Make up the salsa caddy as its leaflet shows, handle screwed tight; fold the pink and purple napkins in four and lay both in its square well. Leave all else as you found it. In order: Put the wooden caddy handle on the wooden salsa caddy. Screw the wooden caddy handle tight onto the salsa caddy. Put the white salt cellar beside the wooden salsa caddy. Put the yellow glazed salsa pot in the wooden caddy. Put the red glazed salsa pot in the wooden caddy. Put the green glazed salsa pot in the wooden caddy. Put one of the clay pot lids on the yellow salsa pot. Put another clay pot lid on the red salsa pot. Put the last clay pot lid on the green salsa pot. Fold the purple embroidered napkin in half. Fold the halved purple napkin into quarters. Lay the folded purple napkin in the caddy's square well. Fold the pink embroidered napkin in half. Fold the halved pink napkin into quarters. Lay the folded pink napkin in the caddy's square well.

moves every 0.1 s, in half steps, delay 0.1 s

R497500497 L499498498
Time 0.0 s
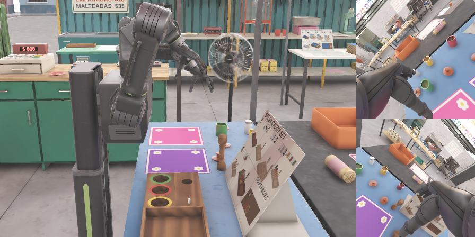C518 R512574610500600500600500499080t513490603i518589604m503590605r489590602l476588586e481521534 L527609690500600500400500501080t513510603i518411604m503410605r489410602l476412586e437570726

R497494497 L499494498
R498484496e500486500 L497484497e500486500
R499468498e500468500 L497468497e497468499
R499452498e501452502 L497452497e497452499
R497438497e500446500 L499438498e500446500
R497432497e500446500 L499432498e503446501
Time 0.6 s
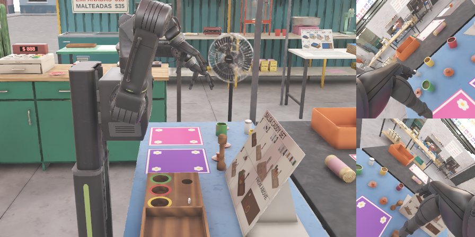C518 R512570610500600500600500499080t513490603i518589604m503590605r489590602l476588586e481517534 L527605690500600500400500501080t513510603i518411604m503410605r489410602l476412586e437567726

R497436497e500446500 L499434498e503446501
R497442499e500446500 L497440497e500446500
R499446498e500446500 L497446497e498446501
R499448498e500446500 L497446497e497446499
R498448496e500446500 L499448498e500446500
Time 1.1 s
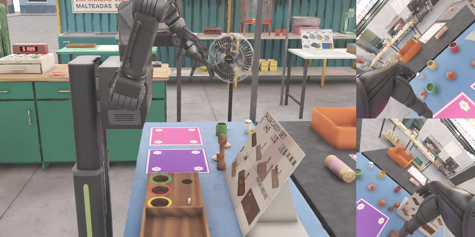C518 R512557610500600500600500499080t513490603i518589604m503590605r489590602l476588586e481506534 L527592690500600500400500501080t513510603i518411604m503410605r489410602l476412586e438555726

R497446497e500446500 L499444498e500446500
R497446497e500446500 L499444498e500446500
R497448497e501446502 L497446499e500446500
R497454497e501446502 L497452497e497446499
R497464497e501450502 L497464497e497452499
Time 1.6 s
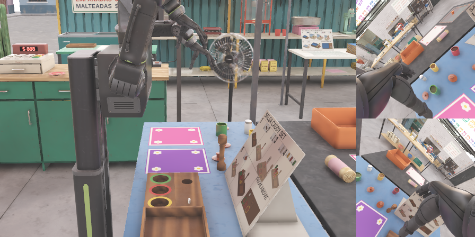C518 R512546610500600500600500499080t513490603i518589604m503590605r489590602l476588586e481495534 L527581690500600500400500501080t513510603i518411604m503410605r489410602l476412586e438544726

Le497468499
hold
hold
R499498498
hold
hold
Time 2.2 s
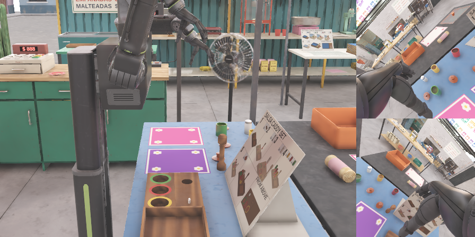C518 R512542610500600500600500499080t513490603i518589604m503590605r489590602l476588586e481488534 L527576690500600500400500501080t513510603i518411604m503410605r489410602l476412586e437538726

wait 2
Li501500500r500509501l500502501
Lm501500500r500536496l502520506
Li502500500m502500500r502553473l505545497
Lr502543457l506551473
Lr502519463l503531461
Ll502509469
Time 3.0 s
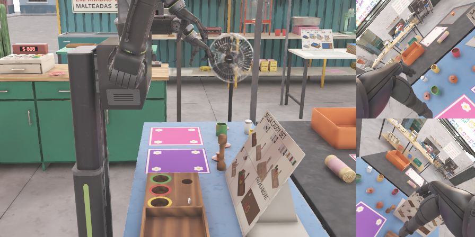C518 R512542610500600500600500499080t513490603i518589604m503590605r489590602l476588586e481488534 L527576690500600500400500501080t513510603i520411604m505410605r491464577l481458582e437538726

Ll500500489
Lr500499496l501500496
hold
Ri501500500r500491501l500498501
Rm501500500r500464495l502480506 Lr500500499
